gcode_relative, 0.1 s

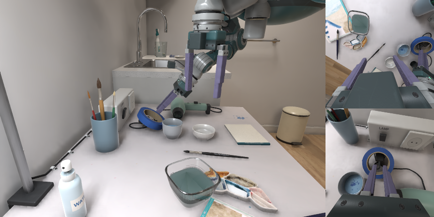R 191 -270 815, 49 -43 -76, -66 -75 0, 18. L 237 -47 943, 0 0 -100, 0 -100 0, 80. Camera 612 234 1057, -61 -71 -34, -76 65 1

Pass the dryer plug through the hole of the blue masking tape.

T1 G91 G1 X4.0 Y-3.1 Z-9.4 A0.0 B0.0 C0.5 S17.9
